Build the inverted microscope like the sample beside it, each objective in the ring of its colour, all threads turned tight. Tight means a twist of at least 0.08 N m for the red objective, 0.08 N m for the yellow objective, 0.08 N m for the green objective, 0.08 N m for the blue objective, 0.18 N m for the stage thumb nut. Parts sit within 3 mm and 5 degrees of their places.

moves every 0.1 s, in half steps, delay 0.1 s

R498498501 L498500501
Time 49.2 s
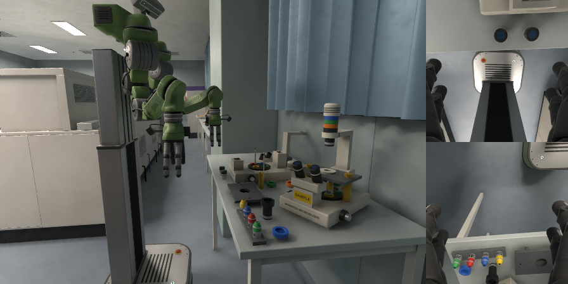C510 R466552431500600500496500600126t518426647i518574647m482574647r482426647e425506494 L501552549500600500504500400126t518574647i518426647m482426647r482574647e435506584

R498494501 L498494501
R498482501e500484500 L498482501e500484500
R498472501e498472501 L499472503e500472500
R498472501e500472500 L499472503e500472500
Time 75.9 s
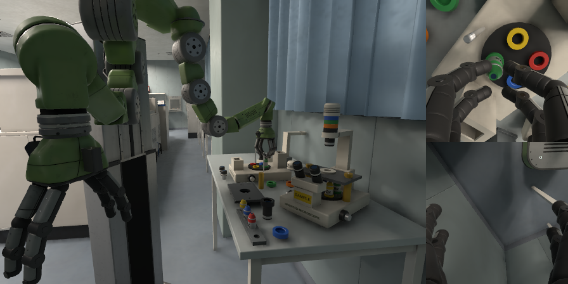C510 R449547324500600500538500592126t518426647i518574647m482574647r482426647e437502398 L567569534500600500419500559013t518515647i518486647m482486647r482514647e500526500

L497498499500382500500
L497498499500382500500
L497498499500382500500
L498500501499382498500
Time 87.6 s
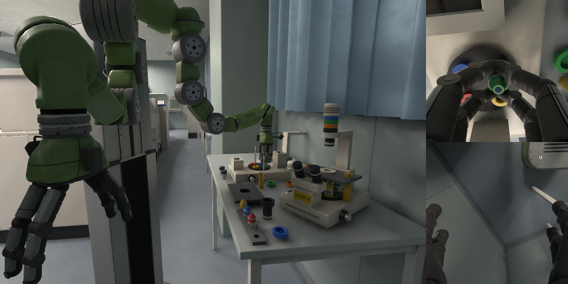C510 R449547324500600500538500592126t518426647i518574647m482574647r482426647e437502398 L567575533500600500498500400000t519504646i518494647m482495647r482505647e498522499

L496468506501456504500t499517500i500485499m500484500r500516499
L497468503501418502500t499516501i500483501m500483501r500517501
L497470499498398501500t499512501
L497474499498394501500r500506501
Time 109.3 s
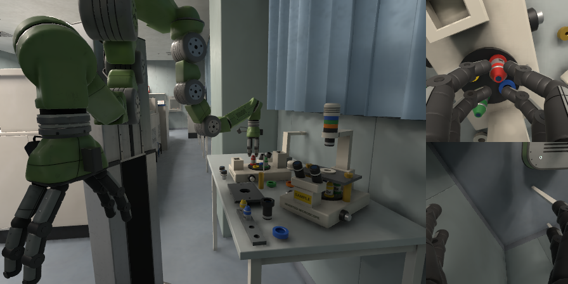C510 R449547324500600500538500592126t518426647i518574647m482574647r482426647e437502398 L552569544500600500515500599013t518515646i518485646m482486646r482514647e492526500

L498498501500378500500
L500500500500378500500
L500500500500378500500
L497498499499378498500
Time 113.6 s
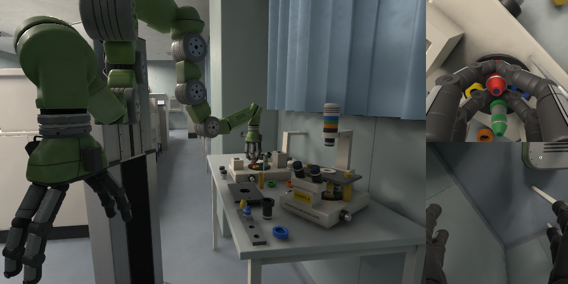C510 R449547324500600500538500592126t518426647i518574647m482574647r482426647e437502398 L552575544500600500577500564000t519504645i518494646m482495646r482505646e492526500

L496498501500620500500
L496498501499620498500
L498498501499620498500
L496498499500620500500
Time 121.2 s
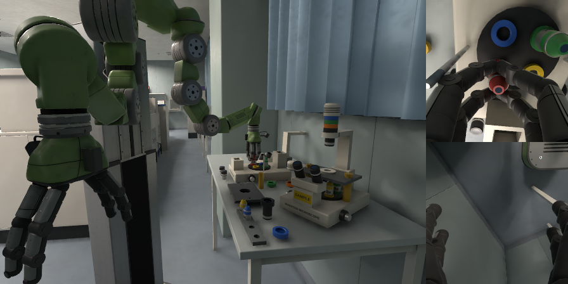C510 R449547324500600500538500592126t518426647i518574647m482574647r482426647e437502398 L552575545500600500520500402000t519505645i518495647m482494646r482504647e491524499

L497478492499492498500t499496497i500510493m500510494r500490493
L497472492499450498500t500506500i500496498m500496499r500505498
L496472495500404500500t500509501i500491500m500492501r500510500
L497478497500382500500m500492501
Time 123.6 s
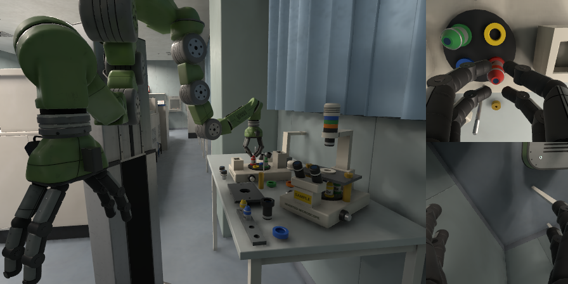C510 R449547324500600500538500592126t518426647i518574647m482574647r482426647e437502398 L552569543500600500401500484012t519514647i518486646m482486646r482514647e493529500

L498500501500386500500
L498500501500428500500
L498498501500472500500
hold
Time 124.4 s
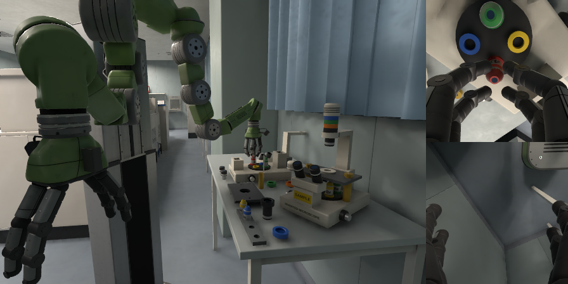C510 R449547324500600500538500592126t518426647i518574647m482574647r482426647e437502398 L552570544500600500432500427010t519513647i518487646m482486646r482513647e493529500

L498526507500502500500t500495500i500505500m500505500r500495500
L498518507499512498500t500495500i500505500m500505500r500495500
L497508503499528498500t500495500i500505500m500505500r500495500
L496502501500564500500t500499499i500502499m500501499r500498499
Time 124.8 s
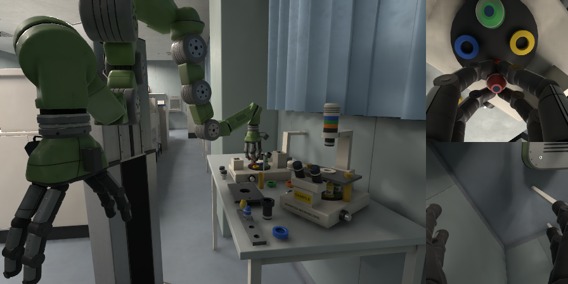C510 R449547324500600500538500592126t518426647i518574647m482574647r482426647e437502398 L552575545500600500427500431000t519507647i518492647m482493647r482508647e492530500

L498500501500598500500t500492496i500512495m500511495r500489495
L498500501500616500500t500486493i500521489m500520490r500480490
L496500501502620499500t500483491i500526485m500524486r500475486
L498498501502620499500i500525486m500523487
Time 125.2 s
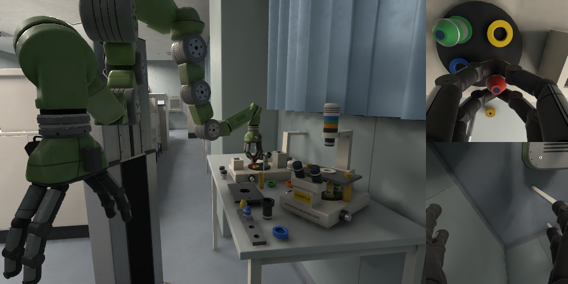C510 R449547324500600500538500592126t518426647i518574647m482574647r482426647e437502398 L552575545500600500400500495000t519504646i518493646m482495646r482506646e492529500

L498498501500620500500t499485492
L498498501500618500500
L498498501500620500500
L498500501500620500500
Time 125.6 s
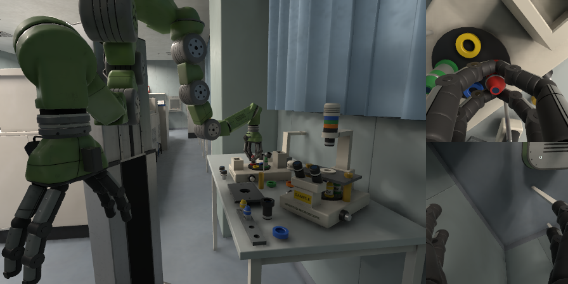C510 R449547324500600500538500592126t518426647i518574647m482574647r482426647e437502398 L552575545500600500424500565000t519503645i518493646m482495646r482505646e492529500

L497500499500620500500
L497498499500620500500
L497498499500620500500
L497498499500618500500e500504500
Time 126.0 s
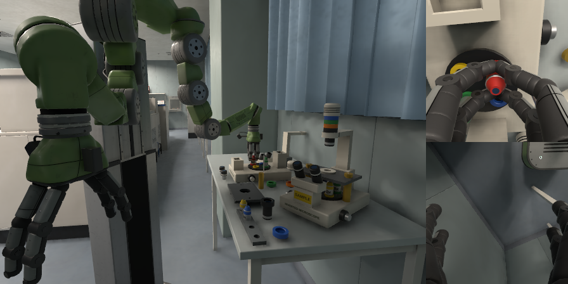C510 R449547324500600500538500592126t518426647i518574647m482574647r482426647e437502398 L553575545500600500512500599000t519503646i518493646m482495646r482505646e492529500

L497498497500618500500
L495498497500620500500
L495498497500622500500
L496498499500620500500
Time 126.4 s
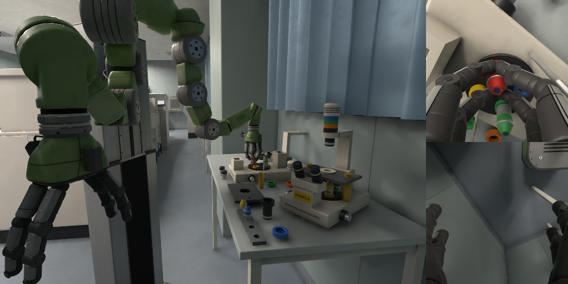C510 R449547324500600500538500592126t518426647i518574647m482574647r482426647e437502398 L552575544500600500583500556000t519503646i518493646m482495646r482505646e492529500

L496500499500620500500
L496498501499620498500
L496498501499620498500
L496498499500618500500
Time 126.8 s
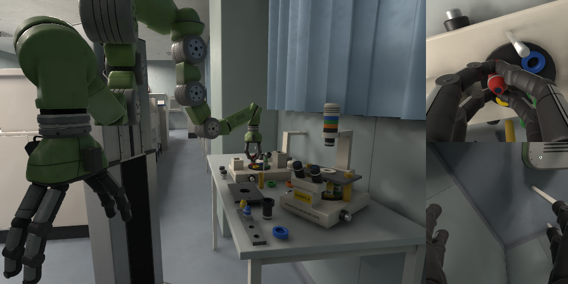C510 R449547324500600500538500592126t518426647i518574647m482574647r482426647e437502398 L552575545500600500596500472000t519503646i518493646m482495646r482505646e492528500

L497500499500620500500
L497500499500620500500
L497498499500612500500
L497498497500572500500
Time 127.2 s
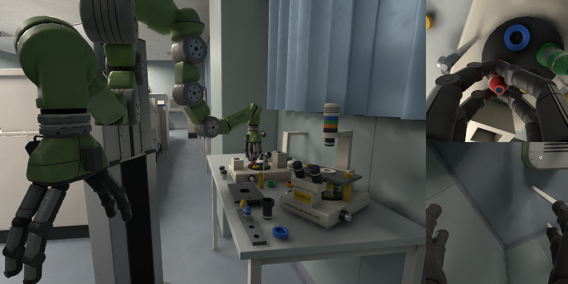C510 R449547324500600500538500592126t518426647i518574647m482574647r482426647e437502398 L552575545500600500541500409000t519503646i518493646m482495646r482505646e491526500

L497498497499528498500
hold
hold
L496488495499498503500r500477487
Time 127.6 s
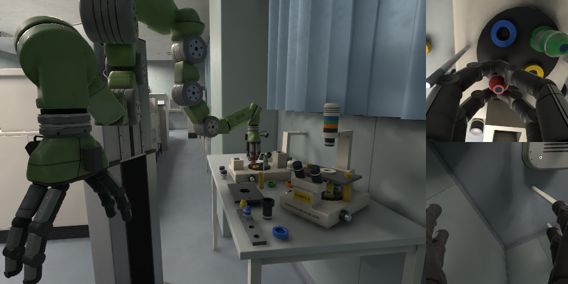C510 R449547324500600500538500592126t518426647i518574647m482574647r482426647e437502398 L552575545500600500520500402000t519503646i518493646m482495646r482505646e491526499

L496476493499492504500t500493495i500515491m500513492r500486492
L496468493499458504500t499508499i500498497m500496498r500503498
L496468493497420505500t499517501i500486500m500484501r500516500
L496468495497400503500t500517501i500484501m500484501r500517501
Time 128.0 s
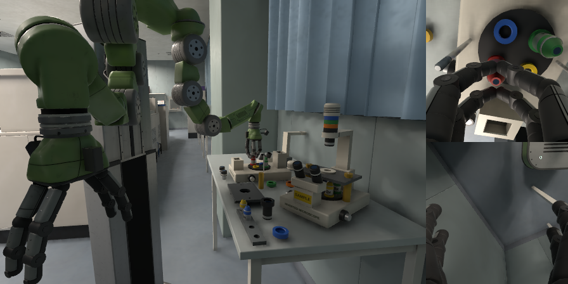C510 R449547324500600500538500592126t518426647i518574647m482574647r482426647e437502398 L552572544498600499532500405000t519506645i518493645m482494645r482506645e492525500

L497472497497396503500t500512501m500487502
L499482498493396504500
L499496498487404506500
L499512496480438509500
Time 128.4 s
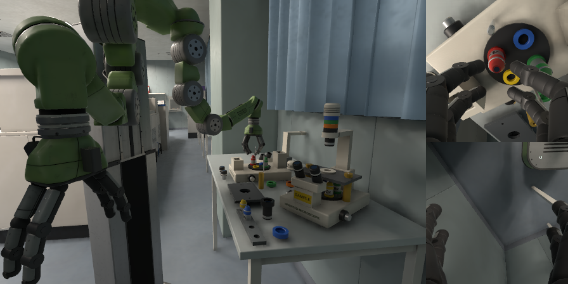C510 R449547324500600500538500592126t518426647i518574647m482574647r482426647e437502398 L552566543498600493591499460029t518523646i518478646m482478646r482522646e494524502

L498522494472476509500
L496528495469498508500
L494526496473502507500
L495514497484500503500
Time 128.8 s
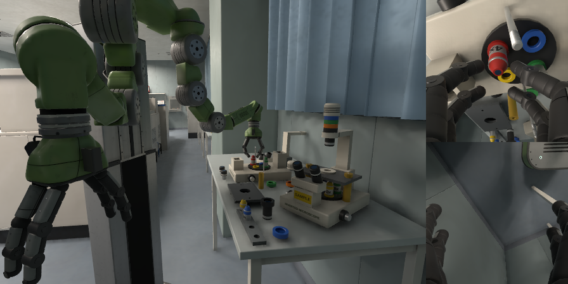C510 R449547324500600500538500592126t518426647i518574647m482574647r482426647e437502398 L552570541494597475597500477030t518523646i518477646m482478646r482523646e498522507

hold
L497498499
hold
Lt500498500i500502500m500503500r500498500
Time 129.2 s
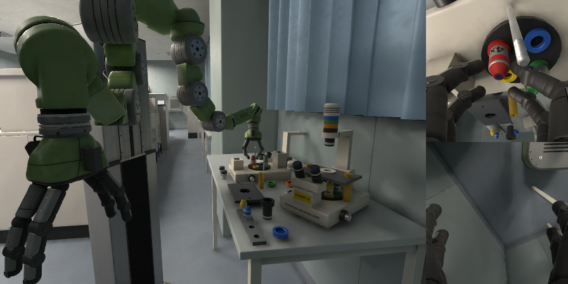C510 R449547324500600500538500592126t518426647i518574647m482574647r482426647e437502398 L551572541493595468597500478030t518523646i518477646m482478647r482523646e499521509

Lt500496500i500504500m500505500r500496500
Li500504500r500496500
Lt500501500i500504500m500505500r500496500
Lt500502500i500504500m500505500r500496500
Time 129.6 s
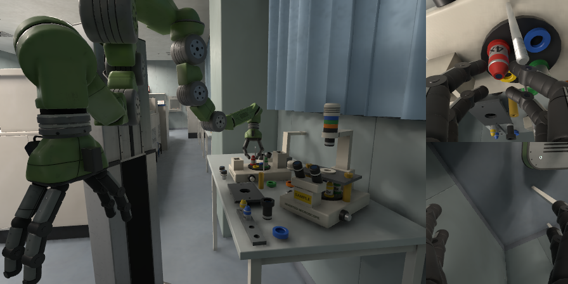C510 R449547324500600500538500592126t518426647i518574647m482574647r482426647e437502398 L551572541493595468597500477024t518521646i518481646m482482647r482519646e499521509

Li500504500m500505500r500496500
Li500500501m500505500r500496500
Li500499500m500505500r500496500
Lm500505500r500496500
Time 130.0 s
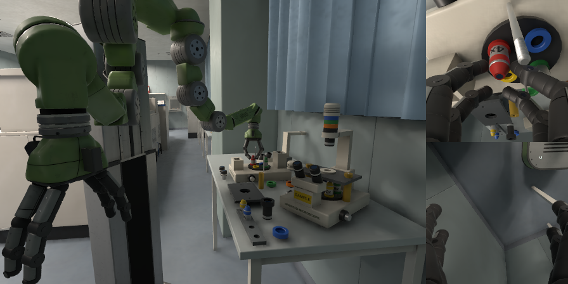C510 R449547324500600500538500592126t518426647i518574647m482574647r482426647e437502398 L551572541493595468597500477024t518523646i518482647m482488647r482515646e499521509

Lm500505500r500496500
Lm500505500r500495500
Lm500505500r500495500
Lr500495500
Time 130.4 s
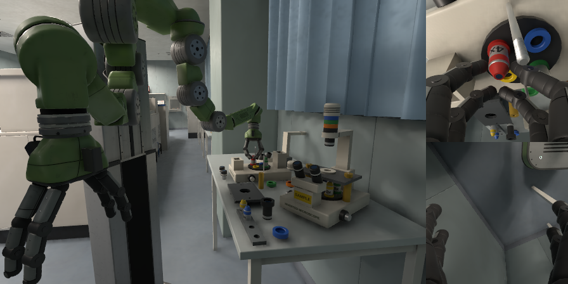C510 R449547324500600500538500592126t518426647i518574647m482574647r482426647e437502398 L551572541493595468597500477025t518523646i518482647m482493647r482510646e499521509

Lr500495500
Lt500488496i500518493m500517491r500484492
Lt500498500i500502500m500502499r500497499
Lt500498500i500504499m500507497r500493497
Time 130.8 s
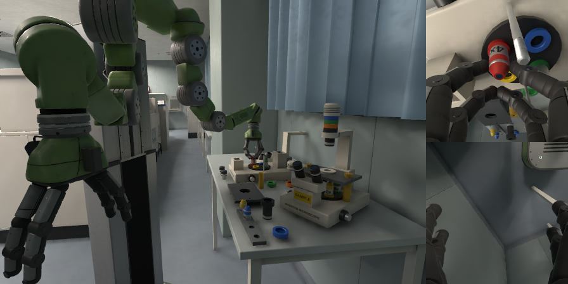C510 R449547324500600500538500592126t518426647i518574647m482574647r482426647e437502398 L551572541493595468597500477022t518521646i518483647m482495647r482507647e499521509

Lt500485494i500522490m500524486r500476487
Lt500473487i500538478m500538472r500462473
Lt500469483i500543471m500543464r500457465
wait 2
L497498499500514500500r500458466
L496498499500528500500
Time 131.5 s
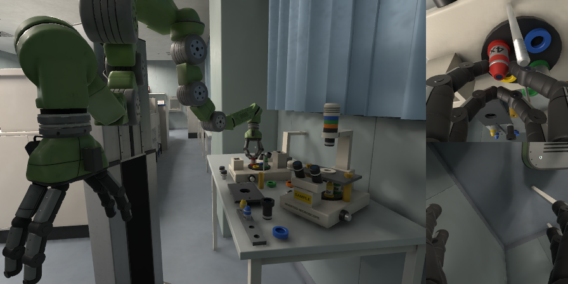C510 R449547324500600500538500592126t518426647i518574647m482574647r482426647e437502398 L551572541492595468597500477018t518519645i518485646m482496646r482505646e499521509

L496498499500534500500
L496498499500534500500
L496498499500534500500
L496498499500534500500
